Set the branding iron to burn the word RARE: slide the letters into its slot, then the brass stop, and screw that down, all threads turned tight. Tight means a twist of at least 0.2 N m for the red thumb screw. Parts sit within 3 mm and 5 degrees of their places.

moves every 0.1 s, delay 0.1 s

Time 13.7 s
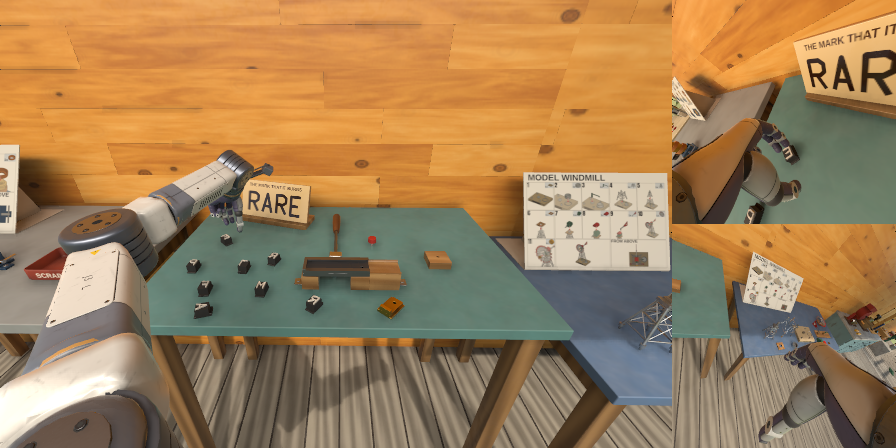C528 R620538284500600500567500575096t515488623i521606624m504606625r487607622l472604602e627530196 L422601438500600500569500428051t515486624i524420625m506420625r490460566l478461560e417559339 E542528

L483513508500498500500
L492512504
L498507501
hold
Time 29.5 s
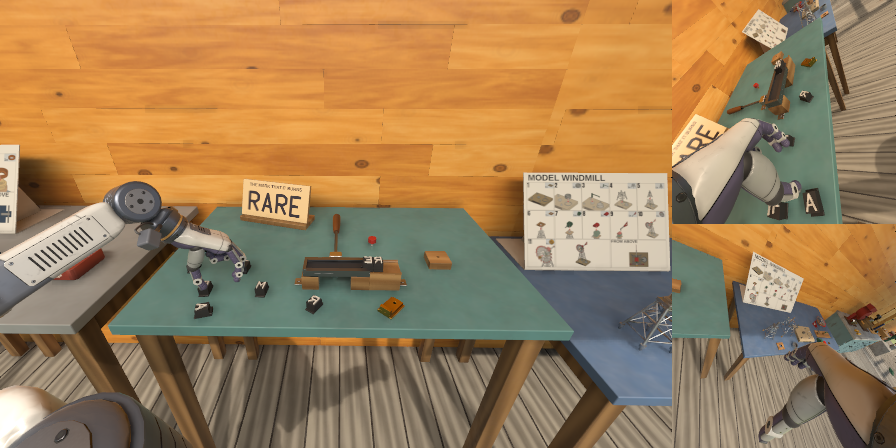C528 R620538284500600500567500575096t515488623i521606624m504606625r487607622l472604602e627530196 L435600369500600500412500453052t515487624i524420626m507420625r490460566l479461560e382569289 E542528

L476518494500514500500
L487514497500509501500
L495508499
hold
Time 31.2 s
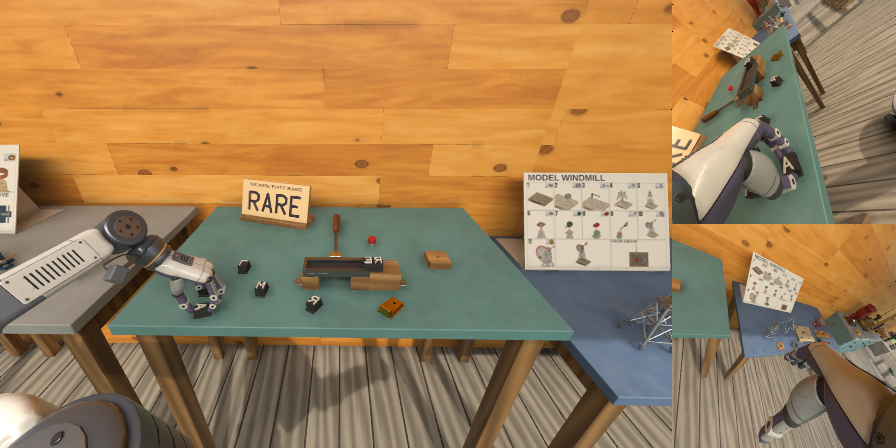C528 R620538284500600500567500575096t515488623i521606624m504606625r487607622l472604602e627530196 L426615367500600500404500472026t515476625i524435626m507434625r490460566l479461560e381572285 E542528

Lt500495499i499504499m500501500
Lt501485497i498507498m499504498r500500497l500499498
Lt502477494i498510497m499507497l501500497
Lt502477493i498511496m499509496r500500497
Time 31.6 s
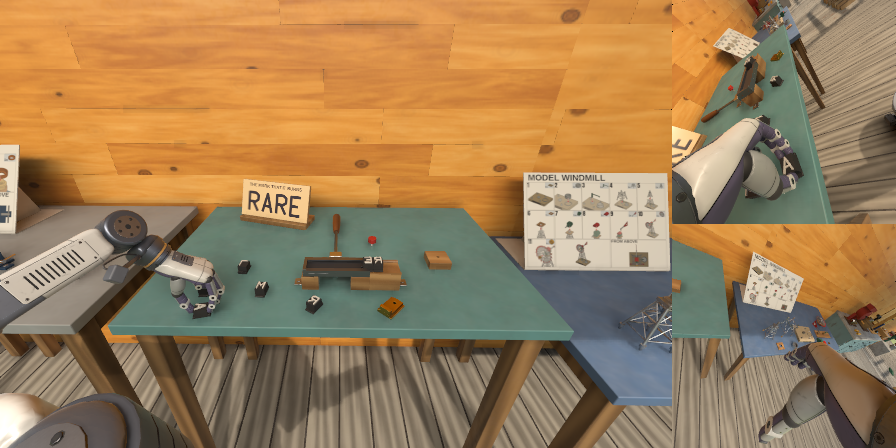C528 R620538284500600500567500575096t515488623i521606624m504606625r487607622l472604602e627530196 L426615367500600500404500472024t515475625i524437626m506436625r490460565l479461559e381572285 E542528

Lt503477493i498513496m500510496r500500497l501500497
L501499500m500511496r500500497
L507491501500498500500r500500497l500500498
L515482504500495500500r500500497l500500498
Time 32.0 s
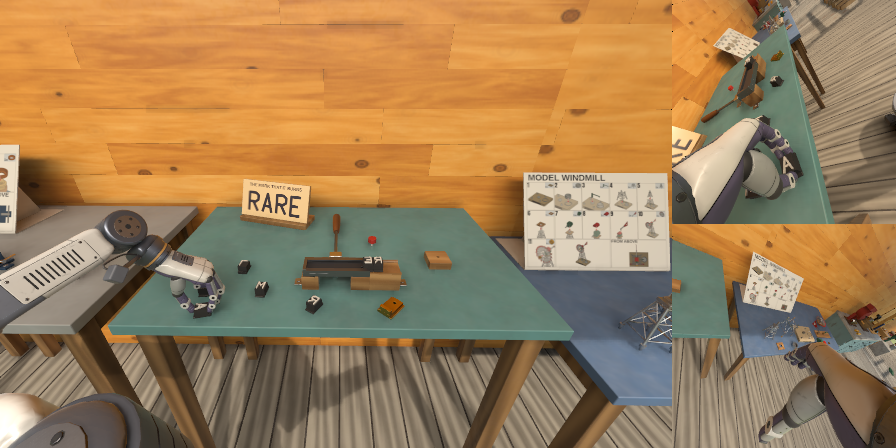C528 R620538284500600500567500575096t515488623i521606624m504606625r487607622l472604602e627530196 L426615367500600500404500472023t515474624i524437626m507436625r490460561l479461555e381572285 E542528

L530475508500488500500e502496510
L543472511500481500500r500499497l500499498
L553472513500479500500
L556475513500479500500
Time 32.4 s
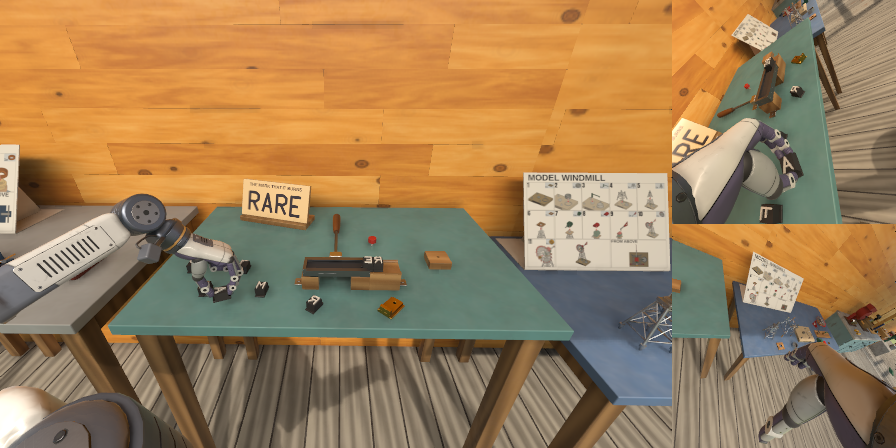C528 R620538284500600500567500575096t515488623i521606624m504606625r487607622l472604602e627530196 L440605370500600500412500453022t515474624i524437626m507436625r490460558l479460553e382569289 E542528

L559477514500480500500t502477493r500499499l500499499e513488537
L559479515500481500500e518491543
L560480515501481499500
L560483514500481499500r499499499l500499499
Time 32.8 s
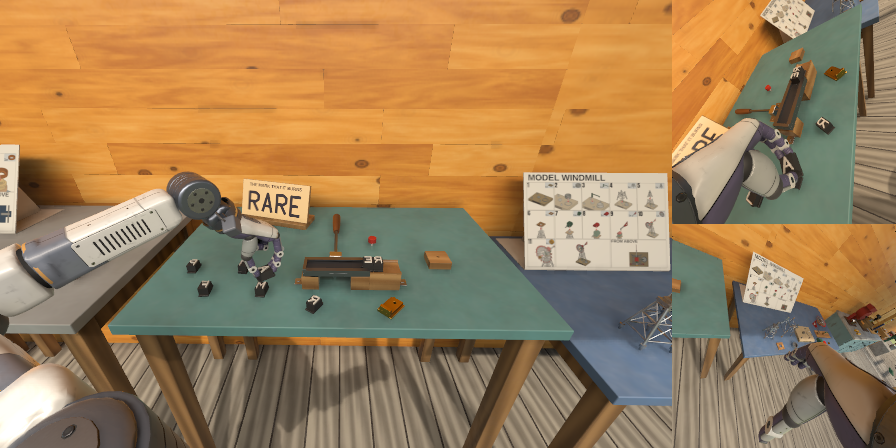C528 R620538284500600500567500575096t515488623i521606624m504606625r487607622l472604602e627530196 L465595377499600500428499431022t515474624i524437626m507436625r490459557l478459552e387564304 E542528

L560484515500481500500
L561486515500481500500
L562488515500481500500
L561491515500481500500
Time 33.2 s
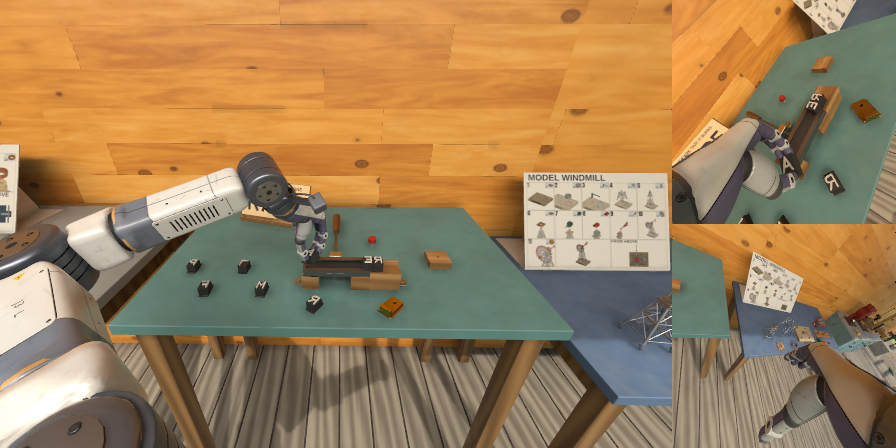C528 R620538284500600500567500575096t515488623i521606624m504606625r487607622l472604602e627530196 L493588384499600499452499412022t515474624i524437626m507436625r490458556l478458551e407559331 E542528

L562495515501480500500e561490542
L562499515501479499500e567489537
L560505515501478500500e568490530
L556512513500478500500
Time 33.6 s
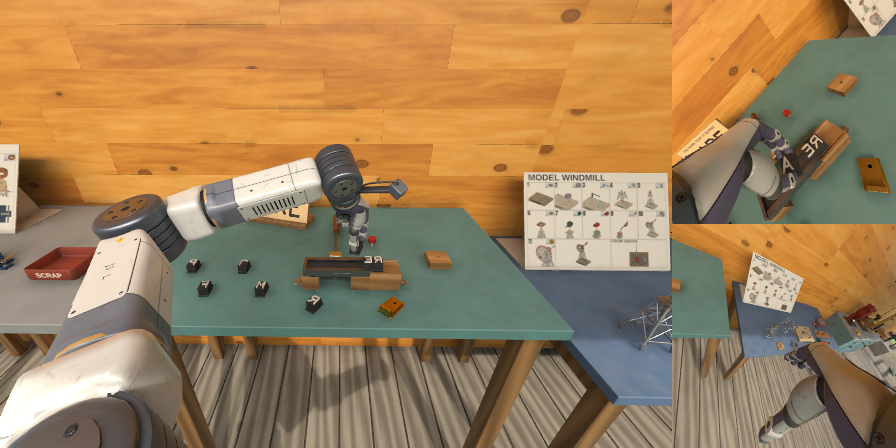C528 R620538284500600500567500575096t515488623i521606624m504606625r487607622l472604602e627530196 L518588391500600500480500402022t515474624i524437626m507436625r490458556l478458551e433555347 E542528

L545520510501479500500
L532526507501482500500
L517525505501489500500
L507520502
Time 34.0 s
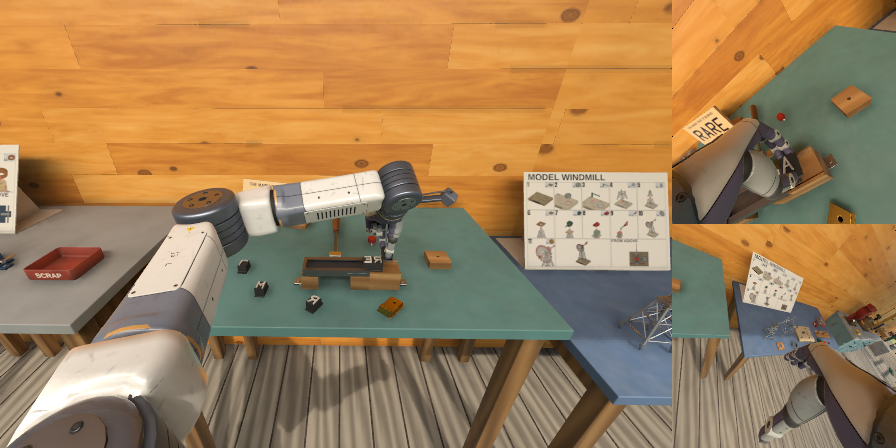C528 R620538284500600500567500575096t515488623i521606624m504606625r487607622l472604602e626530196 L532596394499600500503500400022t515474624i524437626m507436625r490458556l478458551e450555351 E542528

L502511500500499499500
L500504500
hold
hold
L500503500
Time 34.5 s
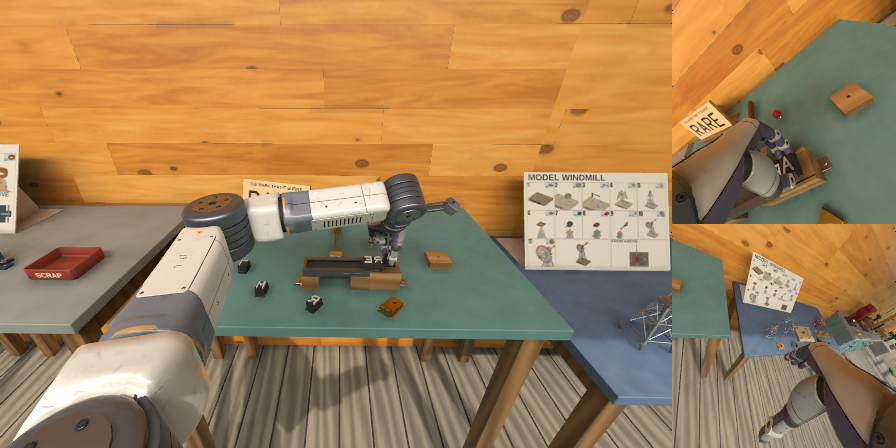C528 R620538284500600500567500575096t515488623i521606624m504606625r487607622l472604602e627530196 L533600394500600500505500400022t515474624i524437626m507436625r490458556l478458551e453558352 E542528

L500507500
L497508500
L494506500
L488503500
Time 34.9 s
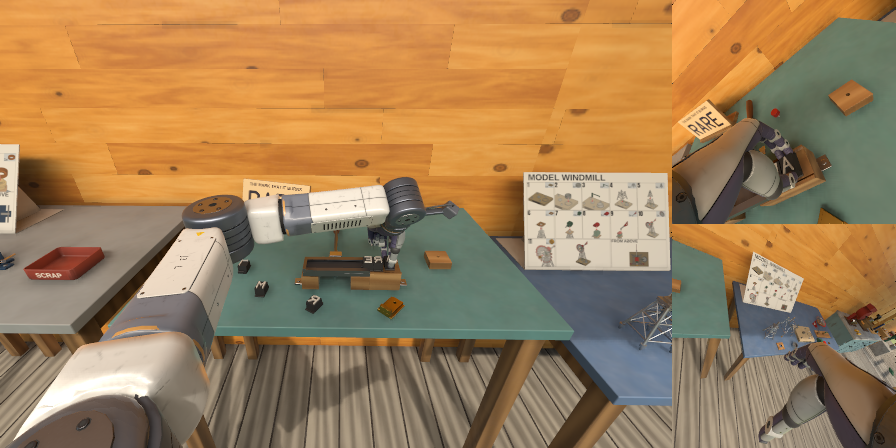C528 R620538284500600500567500575096t515488623i521606624m504606625r487607622l472604602e627530196 L533602394500600500505500400022t515474624i524437626m507436625r490458556l478458551e452559352 E542528

L483501500
L484501501
L489501501
L495501500
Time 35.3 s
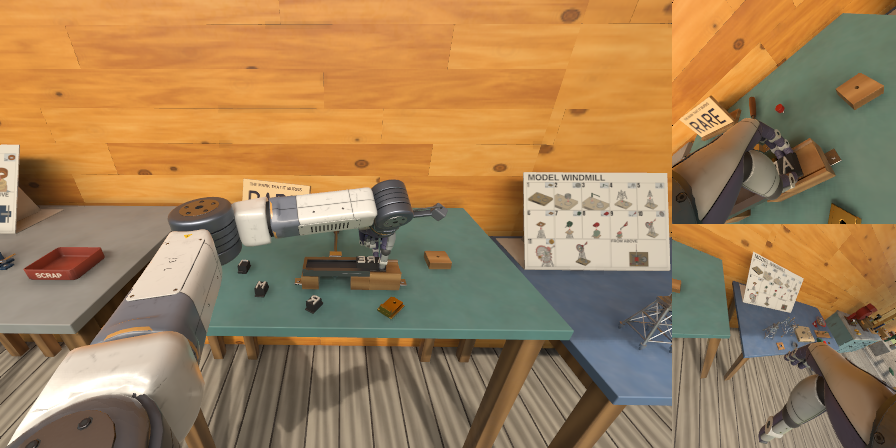C528 R620538284500600500567500575096t515488623i521606624m504606625r487607622l472604602e627530196 L527603395500600500505500400022t515474624i524437626m507436625r490458556l478458551e447559351 E542528

hold
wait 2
Lt501488497i499507498m499506498
L500500500t499500500i500501500m500501500
L500499500t500502500i500498500m500498500
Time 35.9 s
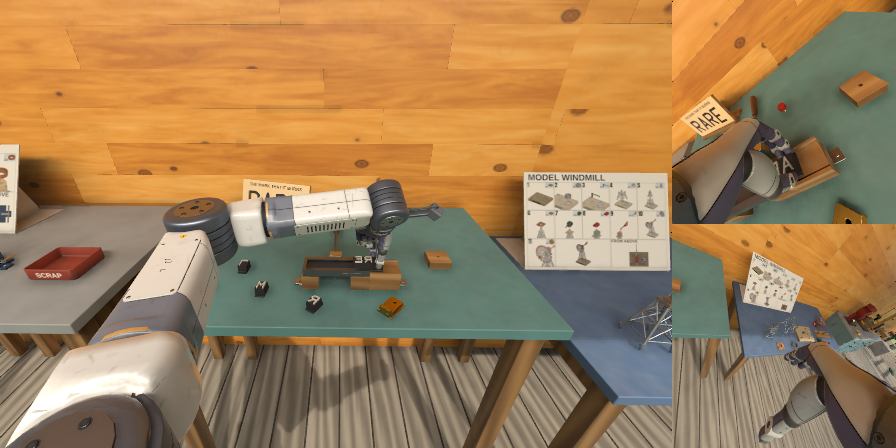C528 R620538284500600500567500575096t515488623i521606624m504606625r487607622l472604602e627530196 L526603395500600500505500400023t515474624i524437626m507436625r490458556l478458551e446559351 E542528

L499497500t500504500i500496500m500496500
L497488498500502500500t501509499i500486499m500489499r500501502l500501501
L491478495500505500500t501514499i500483499m500485499l501502505
L476473487500512500500t500508500i500488499m500489500r500501506l500501503e468489491
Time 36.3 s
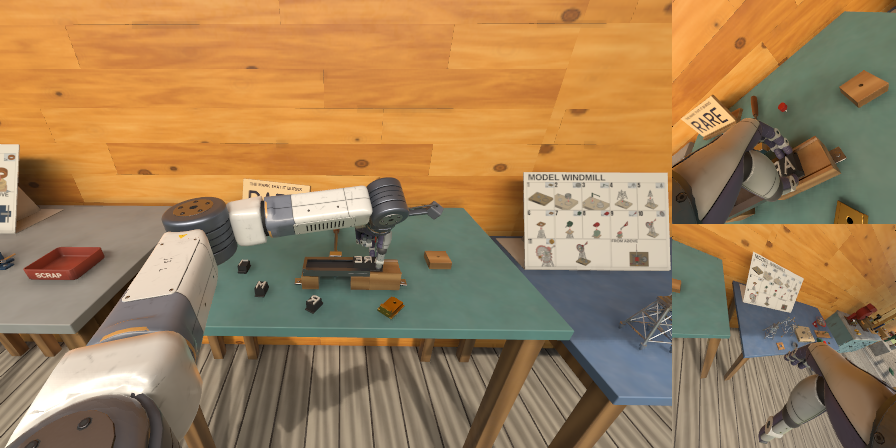C528 R620538284500600500567500575096t515488623i521606624m504606625r487607622l472604602e627530196 L526601394500600500504500400033t515479624i524432626m507431625r490458557l478458551e445559350 E542528

L461476478500519500500i500495500r500501504l501501505
L450486472500523500500t500499500l501501504
L446499470500523500500r500500502
L447511470499523500500t500499500r500500502l500501502
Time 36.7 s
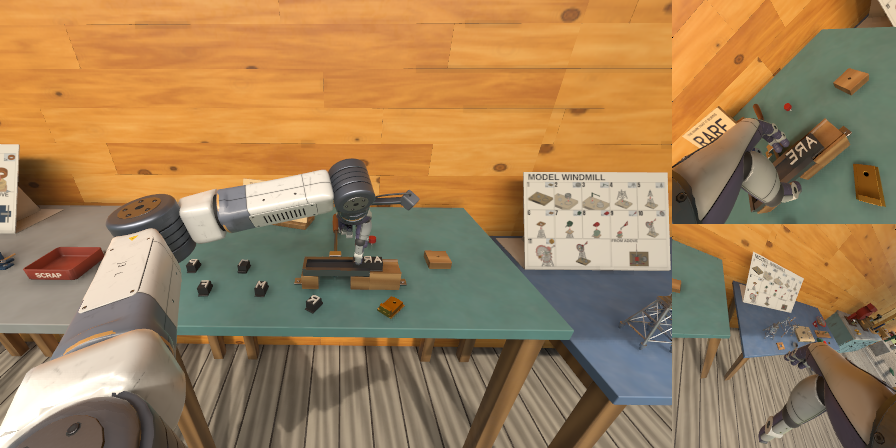C528 R620538284500600500567500575096t515488623i521606624m504606625r487607622l472604602e627530196 L512592386500600501481500402053t515487624i524419625m507420625r490460562l479460557e426556344 E542528

L451520472499522500500r500500502l500500502
L462526478499519500500r500500502
L473528485500515500500r500500502
L485525492500509500500r500500502
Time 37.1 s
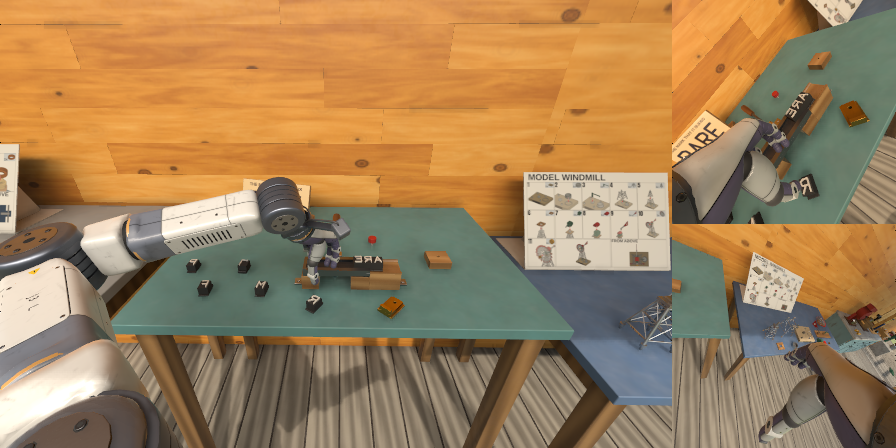C528 R620538284500600500567500575096t515488623i521606624m504606625r487607622l472604602e627530196 L492599375500600500452500412052t515487624i524420625m507420625r490460564l478461559e402560326 E542528

L493520497499505500500
L499511499
hold
hold
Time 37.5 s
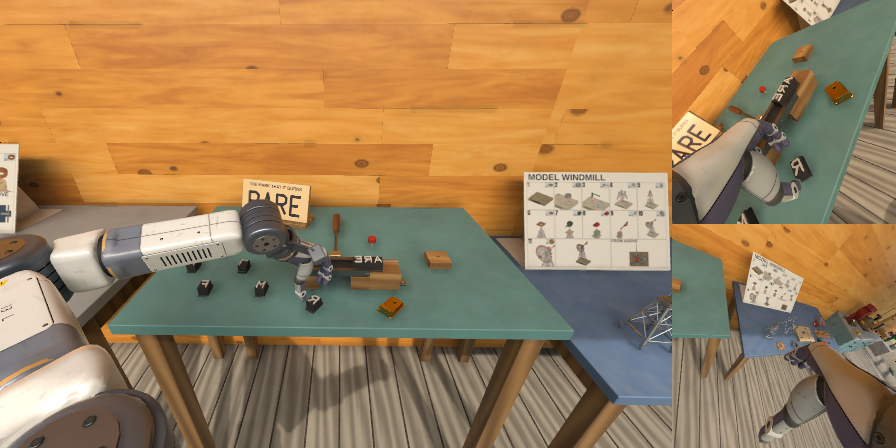C528 R620538284500600500567500575096t515488623i521606624m504606625r487607622l472604602e627530196 L488607372500600500443500418052t515486624i524420625m507420625r490460566l478461560e397560320 E542528

hold
L500506500t500495500i500505500m500505500
L501513500
L500517500i500505500m500505500
L500516500t500496500i500505500m500505500
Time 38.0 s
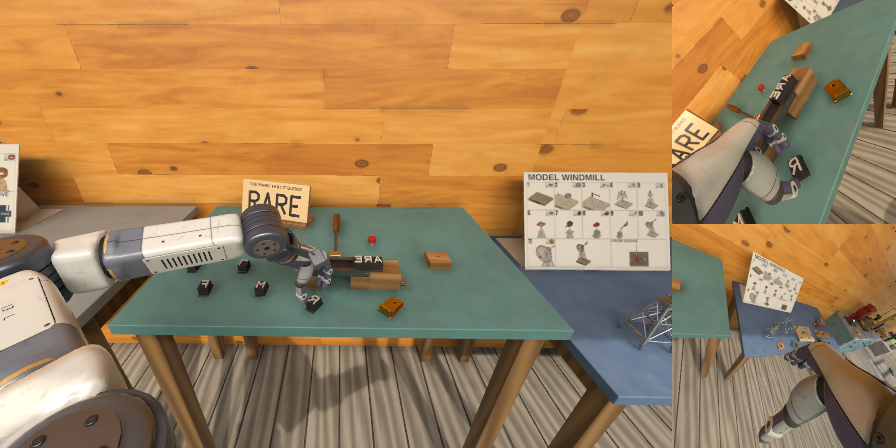C528 R620538284500600500567500575096t515488623i521606624m504606625r487607622l472604602e627529196 L488609372500600500444500417045t515483624i524423626m507424625r490460566l478461560e397560320 E542528

L500513500t500496500i500505500m500505500
L500509500i500506500m500505500
Lt500496500i500506500m500505500
Lt500496500i500506500m500505500
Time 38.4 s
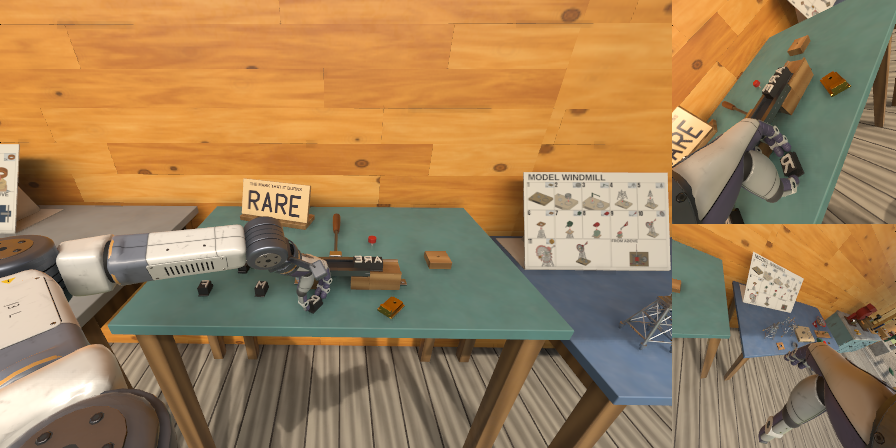C528 R620538284500600500567500575096t515488623i521606624m504606625r487607622l472604602e627529196 L488615372500600500444500417034t515479624i524430626m507430625r490460566l478461560e397560321 E542528

L500500500t500496500i500506500m500505500
Lt500496500i500506500m500505500
Lt500501500i500504500m500505500
Lt500496499i500503499m500502499
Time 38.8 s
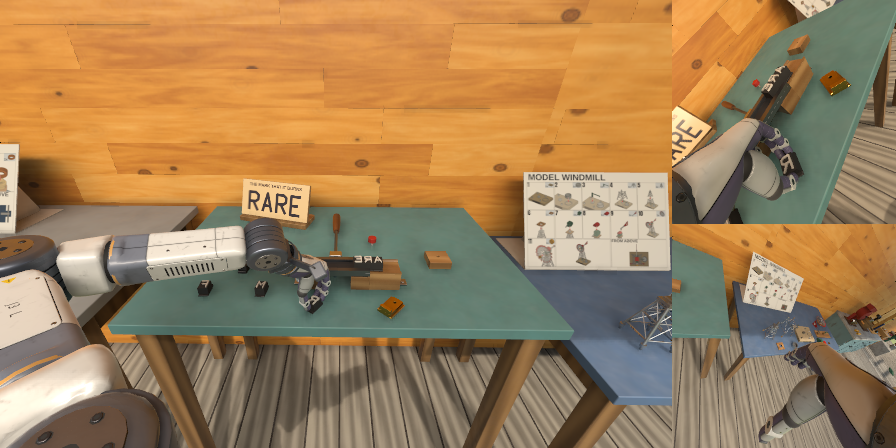C528 R620538284500600500567500575096t515488623i521606624m504606625r487607622l472604602e627530196 L488615372500600500444500417026t515476625i524436626m507435626r490460566l478461560e397560321 E542528

Lt501487497i499505498m499504498r500499498l500500498
Lt502478494i498508497m499507496r500500497l501500497
Lt502477493i498510496m499509496
Lt502478494i498511497m500510496r500500497l501499497
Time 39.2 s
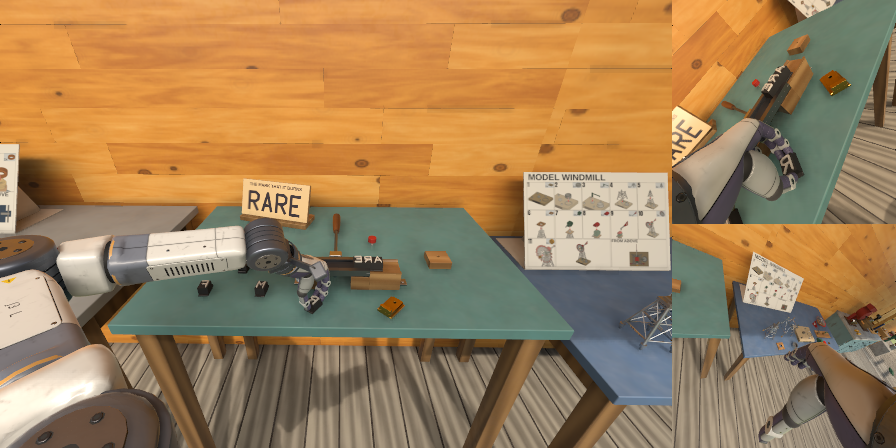C528 R620538284500600500567500575096t515488623i521606624m504606625r487607622l472604602e627529196 L488615372500600500444500417023t515475624i524437625m506436625r490460564l478461558e397560321 E542528

L500498500r500500497
L502489501500499500500l500500498
L505477502500498500500r500500497l500500498
L516464507500494500500
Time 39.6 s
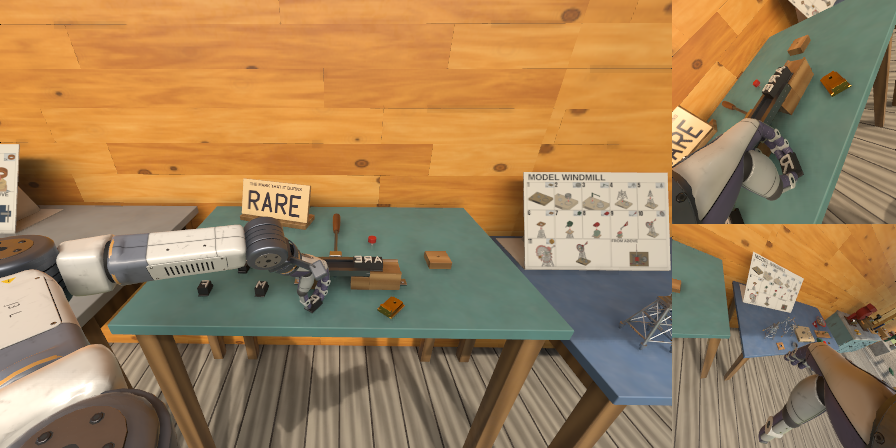C528 R620538284500600500567500575096t515488623i521606624m504606625r487607622l472604602e627529196 L488614372500600500444500417023t515474624i523437626m507436625r490460561l479460555e397560321 E542528

L527458513500489500500i499512496r500499497l500499498
L538460519500485500500
Re500499500 L546467522500483500500r500499498l500499498e552491542
L551476524500483500500e559487540
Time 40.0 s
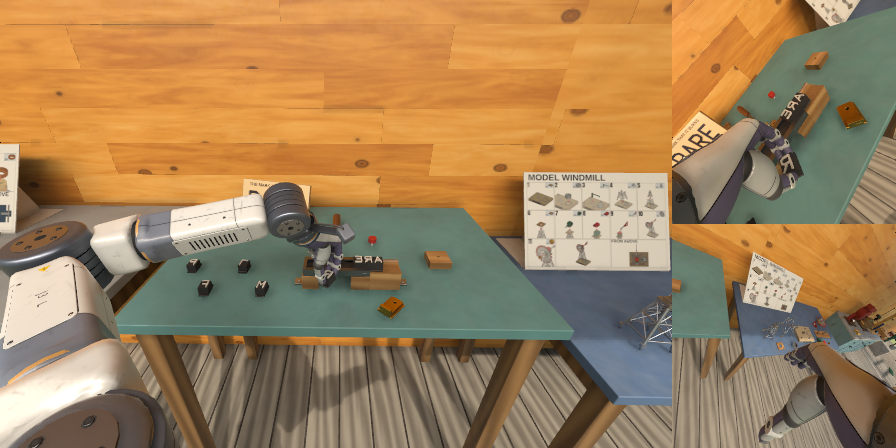C528 R620538284500600500567500575096t515488623i521606624m504606625r487607622l472604602e627529196 L498598377500600500456500410023t515474624i524437626m507436625r490459558l478459553e408560332 E542528

L553483525501483501500
L553495525501483501500r500499499l500499499
L551503524501483500500
L541513519500484500500
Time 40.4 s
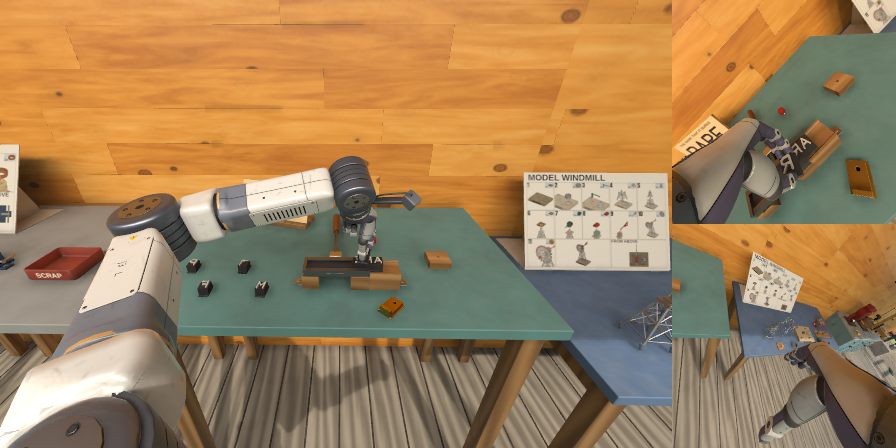C528 R620538284500600500567500575096t515488623i521606624m504606625r487607622l472604602e627530196 L519591388500600500480500402023t515474624i524437626m507436625r490459557l478458551e433556347 E542528

L530519514500486500500r499499499
L516520508501491500500
L506517503501496500500
L501510501
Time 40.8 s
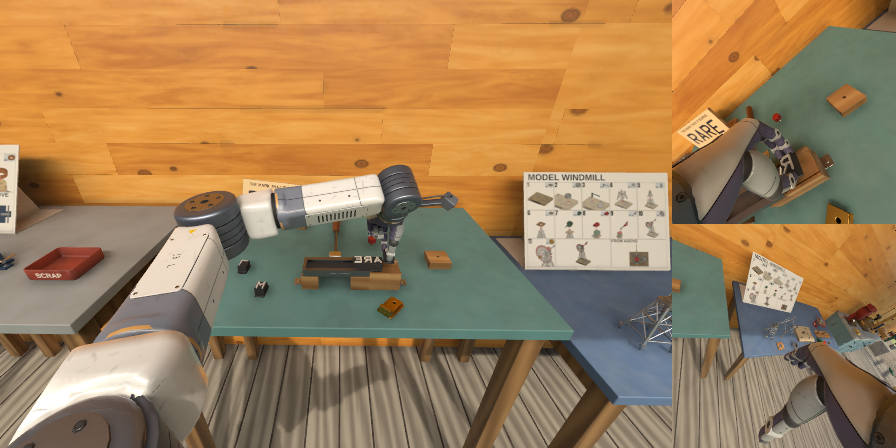C528 R620538284500600500567500575096t515488623i521606624m504606625r487607622l472604602e626530196 L533597394499600500499500400023t515474624i524437626m507436625r490458556l478458551e451557351 E542528

hold
hold
hold
L500504500500499500500
L499508500500498500500e501498500
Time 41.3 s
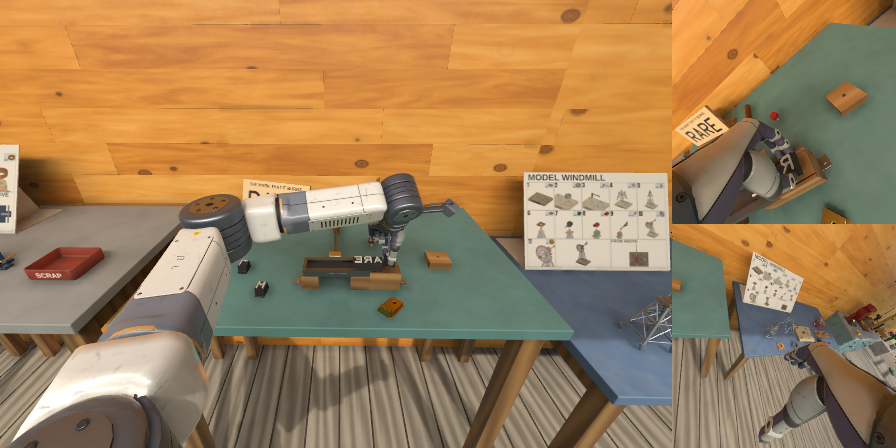C528 R620538284500600500567500575096t515488623i521606624m504606625r487607622l472604602e627530196 L533600394499600500500500400023t515474624i524437626m507436625r489457556l478458551e452558352 E542528

L497508501e498500500
L494505501e494500499
L487503500e486503498
L483501500e482503497
